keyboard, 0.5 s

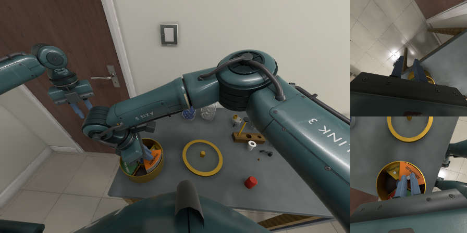R -93 390 227, 35 92 15, 41 0 -91, 10. L -349 315 366, 0 100 0, 85 0 53, 26. Base. Camera 1205, 0 67 74, 100 0 0

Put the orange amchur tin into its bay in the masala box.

R> d3 f34 s1 x10
